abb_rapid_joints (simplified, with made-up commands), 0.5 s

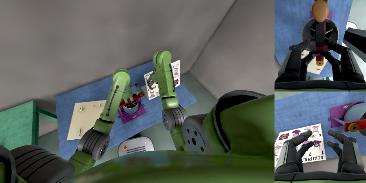R joints 4 -24 87 51 117 151 18, 470 -227 300, 0 0 -100, -9 100 0, 41, tips 18 -29 146, 18 28 146, -18 28 147, -18 -29 146. L joints -32 -26 83 57 57 -143 102, 413 -12 282, 3 -4 -100, -97 -25 -2, 15, tips 18 14 145, 18 -16 145, -18 -5 145, -18 4 145. Torso joints 813. Base. Camera 97 -14 904, 50 -11 -86, -21 -98 0
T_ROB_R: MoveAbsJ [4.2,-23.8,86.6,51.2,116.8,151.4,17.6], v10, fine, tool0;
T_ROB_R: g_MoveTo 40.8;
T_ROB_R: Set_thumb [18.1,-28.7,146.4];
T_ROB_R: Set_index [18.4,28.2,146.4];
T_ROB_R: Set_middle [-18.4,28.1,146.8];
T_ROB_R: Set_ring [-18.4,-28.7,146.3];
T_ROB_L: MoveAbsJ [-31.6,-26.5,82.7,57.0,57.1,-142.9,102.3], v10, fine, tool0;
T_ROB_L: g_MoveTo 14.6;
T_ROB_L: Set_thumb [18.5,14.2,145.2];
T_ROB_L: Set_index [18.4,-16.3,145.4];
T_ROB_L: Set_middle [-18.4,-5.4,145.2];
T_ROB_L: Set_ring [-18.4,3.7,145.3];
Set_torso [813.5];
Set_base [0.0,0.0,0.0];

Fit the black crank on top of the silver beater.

T_ROB_R: MoveAbsJ [4.2,-23.5,86.6,50.8,116.8,151.5,17.6], v10, fine, tool0;
T_ROB_R: g_MoveTo 40.6;
T_ROB_R: Set_thumb [18.1,-28.8,146.4];
T_ROB_R: Set_index [18.4,27.9,146.4];
T_ROB_R: Set_middle [-18.4,27.8,146.7];
T_ROB_R: Set_ring [-18.4,-28.8,146.2];
T_ROB_L: MoveAbsJ [-31.7,-25.8,80.2,57.1,55.2,-140.9,101.3], v30, fine, tool0;
T_ROB_L: g_MoveTo 0.3;
T_ROB_L: Set_thumb [18.4,-14.8,129.2];
T_ROB_L: Set_index [18.4,26.6,116.8];
T_ROB_L: Set_middle [-18.4,34.9,113.0];
T_ROB_L: Set_ring [-18.4,-36.5,112.1];
Set_base [0.0,-0.2,0.0];
